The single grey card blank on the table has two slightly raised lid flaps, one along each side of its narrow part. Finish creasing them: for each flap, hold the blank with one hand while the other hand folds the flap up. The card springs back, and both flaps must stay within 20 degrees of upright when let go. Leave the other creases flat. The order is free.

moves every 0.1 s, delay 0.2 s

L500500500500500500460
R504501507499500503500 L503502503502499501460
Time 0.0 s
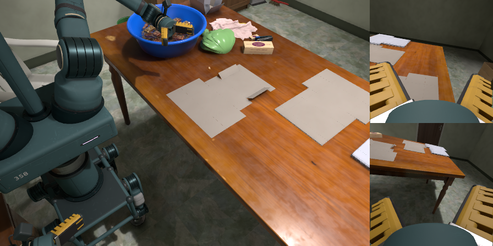C549 R444651293590518540544462419087e367565282 L494633470563507422422500437087e397580492

R511503518497500508500 L509506507506499503460
R519504532496499512500 L516511512510498505500
R525506542495499516500 L521515516513497506460
R528507546494499518500 L522517517514497507460
R528507547494499517500 L522517517515496507460
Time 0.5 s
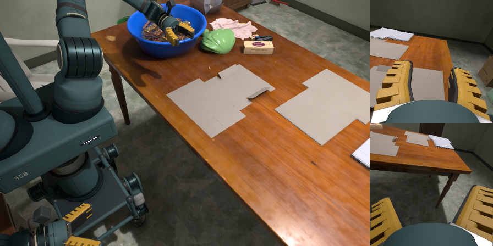C549 R450652302587531539549464421087e371562285 L499636474564518425423503436049e401578492

R527507547495500516500 L522517517515496507467
R527508547496500516500 L521517517515496507500
R528509548496499515500 L521519517515496508500
R528509546496500514500 L521519517515496508500
R528508546496500513500 L521519517515496507500
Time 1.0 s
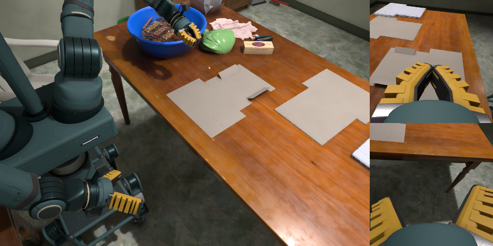C549 R465656327573558536559473424087e387555299 L510646483564544437427511433000e414573492

R527508546497500512500 L520520516515496507500
R527509547498500510500 L520521516515496507500
R527509545498500509500 L520520516515497507500
R527510546498500509500 L519521515515497508500
R528510546499500508500 L519522515515496508500
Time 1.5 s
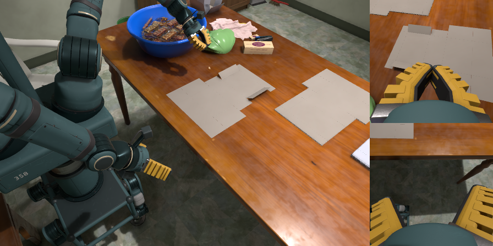C549 R479661351558574533565483426087e405554317 L521656491560567456429519432000e429570490

R528511547499500507500 L519523515515496507500
R527511546500500506500 L518523514515496507500
R527512545500500505500 L517523514515496507500
R528513545501501504500 L517524513516496508500
R528514546501501503500 L516524513515497508500
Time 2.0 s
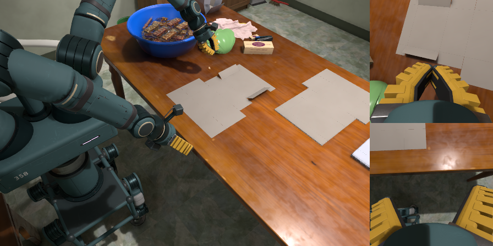C549 R493667376547582532566491426087e420562332 L531668499552583479430527434000e447570486

R527514546502501503500 L514521511513497506500e532508487
R526514545e520530531 L511519510512497505500e524510491
R526515544502501500500e517530533 L509517508510497505500e518511495
R527517545503501499500e516534533 L508515506508498505500e513511498
R527520544504501499500 L506512505507498504500e509510500
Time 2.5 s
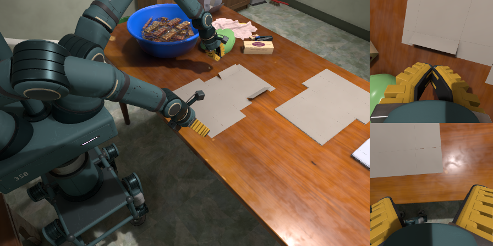C549 R508675400543584533566496425087e432578346 L538680506543590503430535438000e464573480

R527521543504502498500 L504507504e506507500
R526522542504502496500 Le504503499
R524523540504502495500 L499501501501500500500
R522523535504502495500
R518521528504501496500 L500500499
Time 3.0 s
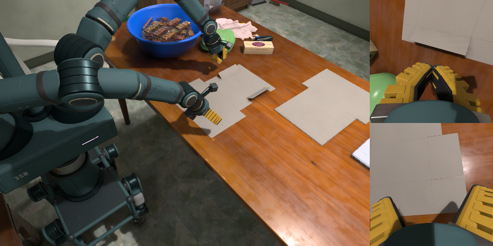C549 R521686423546581538564500423087e439599363 L541684508539592511430537439000e469578479

R514518521503501496500
R509513513502501496500
hold
hold
hold
